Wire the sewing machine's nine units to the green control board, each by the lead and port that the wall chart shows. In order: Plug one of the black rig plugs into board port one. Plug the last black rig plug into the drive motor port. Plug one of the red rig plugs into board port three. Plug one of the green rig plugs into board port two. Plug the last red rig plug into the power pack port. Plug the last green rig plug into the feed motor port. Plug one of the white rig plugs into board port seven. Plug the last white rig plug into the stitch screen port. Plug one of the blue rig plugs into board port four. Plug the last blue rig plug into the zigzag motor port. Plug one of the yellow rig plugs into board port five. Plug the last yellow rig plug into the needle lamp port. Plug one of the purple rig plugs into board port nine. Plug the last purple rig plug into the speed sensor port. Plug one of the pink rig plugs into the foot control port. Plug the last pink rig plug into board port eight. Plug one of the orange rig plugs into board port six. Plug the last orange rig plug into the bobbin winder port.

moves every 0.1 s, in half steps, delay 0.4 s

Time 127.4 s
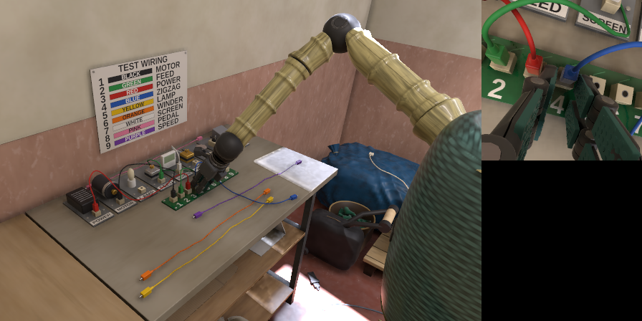C530 R474684526460585533562500578021e576554547

R525428478500484472500e521440477
R524442482499482468500e513458480
R524450486499480466500e512470486
R531454490499480466503e513478492
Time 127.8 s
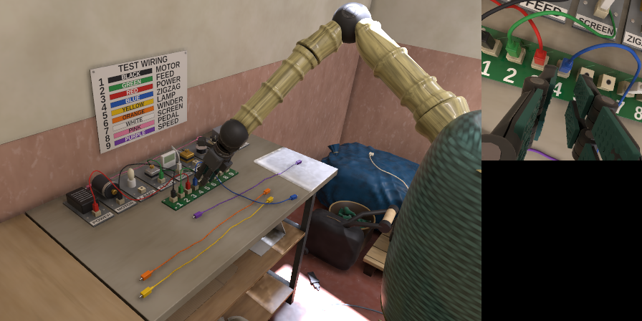C530 R479671522463587532560497580021e582546546

R539462492499480466500
R544468496499480466500
R548476499499480466500
R553482501499480468500e510496503
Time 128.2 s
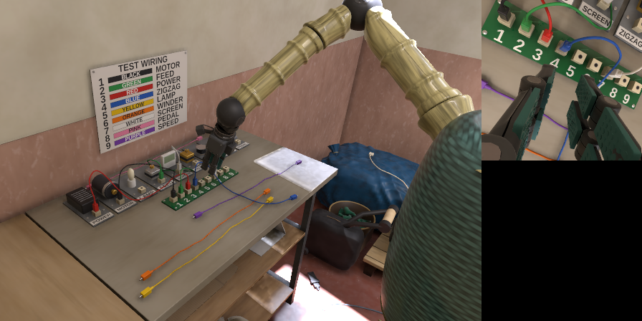C530 R484658519480594528546484588027e586536542

R559484504499480466500e511498505
R561488505499480466500e507498503
R564494507501480465500e504496501
R564498507501482465500e502498500
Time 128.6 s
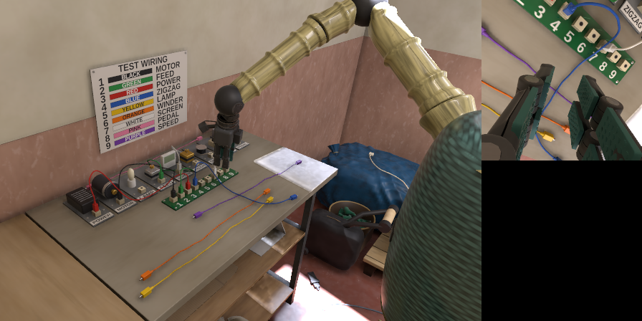C530 R494652518499597526527476593028e589532541

R564500507499482466500e500500498
R564504507499480466500e496500499
R562506507501480465500e492502497
R561510505501480465506e487504496
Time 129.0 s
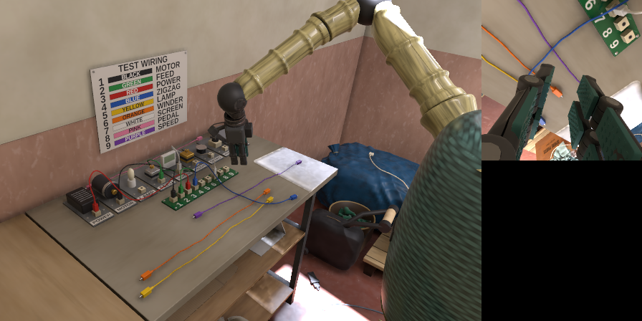C530 R508650520518595527507471596028e591532542

R561514505499480466500e485506496
R562516507499480466506e483506496
R560518508501480467500e481508495
R559520506501480467503e479510495
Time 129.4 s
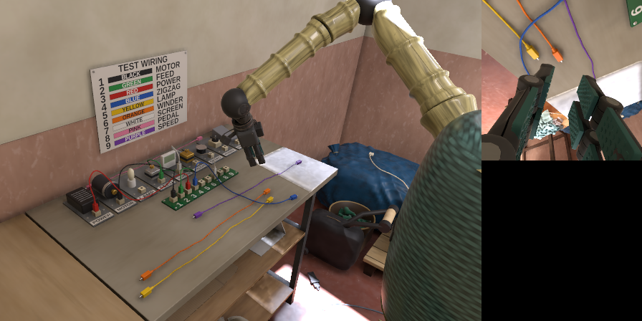C530 R521650521536588531486472595029e591532542

R557522504499482466500e473514494
R557526506499482466503e471516494
R558528508501480467500e469518494
R555530506501480467505e467522495
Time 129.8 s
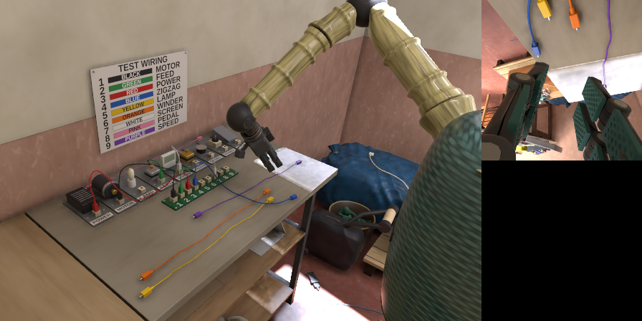C530 R532654523549579537468477592039e588533542

R557536504499482468500
R549544505500484472504
R535554505501488480500e457540498
R520550501500492488500e464542499
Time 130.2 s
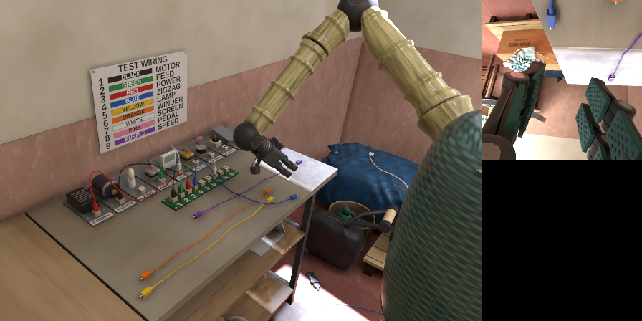C530 R545659525561565545450487586046e583536541

R508538501e478530501
R502520500e490516501
hold
hold
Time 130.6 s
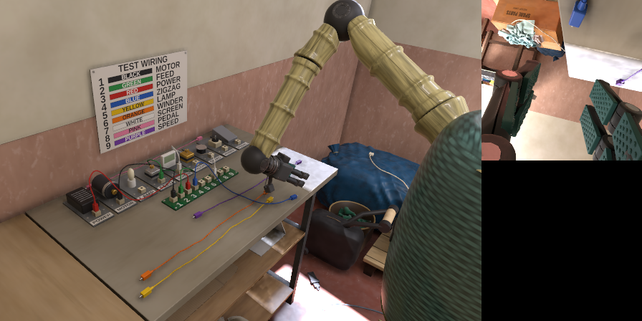C530 R556670526568550554438499579055e574543539

hold
R500508498500502500469
R499518496500504500500
R499530496500506498500
R499536496500506500500e485534506
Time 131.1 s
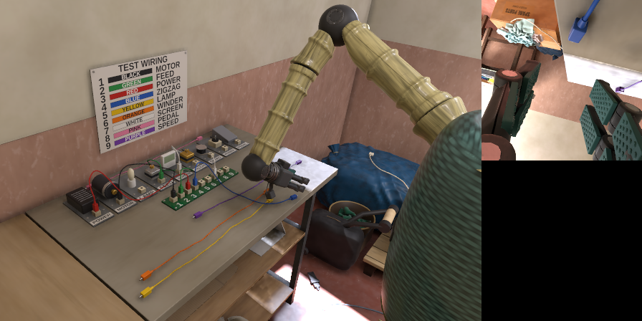C530 R556674526568550554438499578055e571547539

R500536498500504500500
R500532500500502500500
R500522498
R500512498
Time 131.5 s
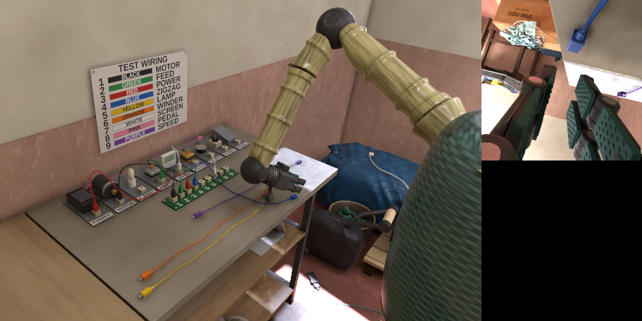C530 R556678526569550552440500580024e569550539

hold
hold
R500500500500500500476
hold
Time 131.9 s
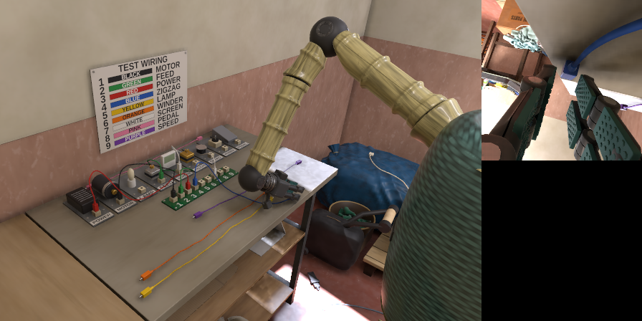C530 R556684526571549551441500581024e566556540

hold
hold
hold
R500498498
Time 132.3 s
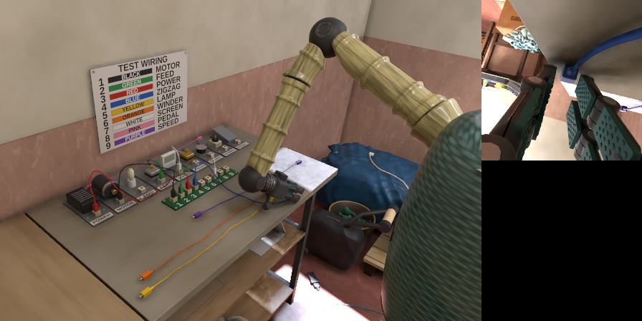C530 R556685526570549551441500581024e565557540

hold
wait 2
R498478500500502502500
R494454501501504506500e531464506
R480436503500510516500e552450513
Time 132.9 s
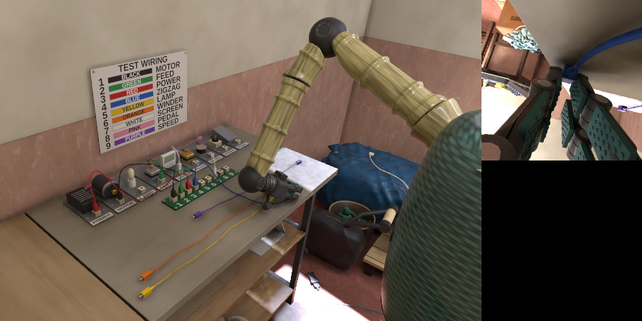C530 R556685526570549551441500581012e565557540

R466430505499514524500e563442513
R457430508500518530500e567442515
R457434508503520532500e564450513
R457436508502520530500e564456511
